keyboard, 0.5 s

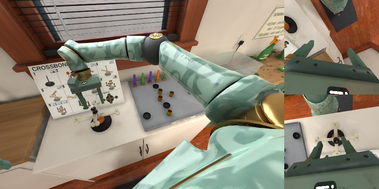R -217 374 288, 12 94 -32, -92 -2 -40, 62. L -348 290 -12, 0 100 0, -45 0 -89, 110. Base. Head -37 48. Camera 552, 0 74 67, 100 0 0

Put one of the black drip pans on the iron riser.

R> d94 f12 w13 i6 q32 j5
